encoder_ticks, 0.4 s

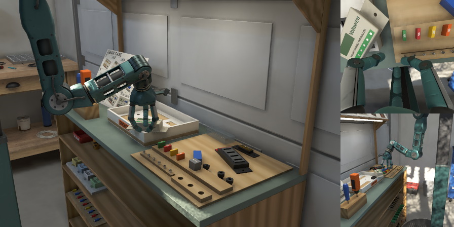R joints 17 -1 115 37 -95 121, 396 -25 946, 1 0 -100, -62 -78 -1, 34, tips 0 -41 153, 16 9 152, -15 9 152. Torso joints 810. Base. Camera -194 -1018 1389, 55 77 -32, 81 -58 -1
2236,2034,3357,2468,969,3429,34,0,-41,153,16,9,152,-15,9,152,810,0,0,2048

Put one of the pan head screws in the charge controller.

2294,2016,3314,2487,964,3325,21,0,-19,153,15,9,153,-14,8,153,810,0,0,2048
